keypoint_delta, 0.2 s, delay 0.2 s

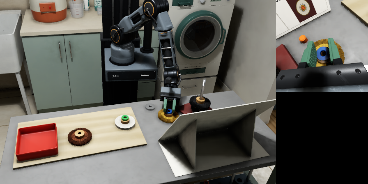R 178 764 984, -11 43 -90, -99 -1 12, 29. Camera 814, 2 57 82, 100 -4 0

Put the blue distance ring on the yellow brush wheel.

R500500500531501496470500504
